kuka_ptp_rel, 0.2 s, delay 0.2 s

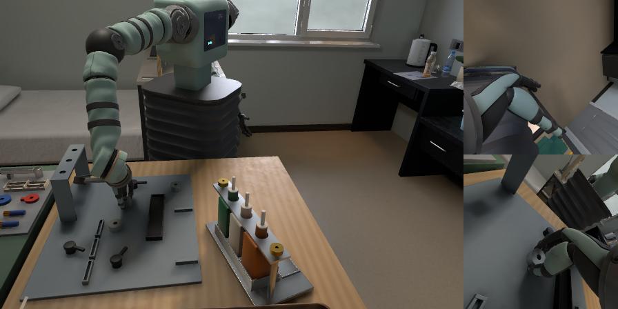R joints 5 92 -69 65 -58 85 -12, 91 -610 903, 0 0 -100, -36 93 0, 27, tips 13 19 104, 20 58 105, 5 60 105. L joints -48 27 -19 103 98 -9 71, 145 240 812, 82 -57 -10, -7 -27 96, 81, tips 13 10 103, 18 -89 104, 3 -90 105. Torso joints 396. Base. Camera 641 -1196 1469, -33 82 -47, 92 40 4

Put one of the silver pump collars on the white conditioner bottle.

R: PTP_REL {A1 -0.35, A2 2.06, A3 0.26, A4 2.14, A5 0.57, A6 -0.07, A7 0.31}
R: GRIP(12.3)
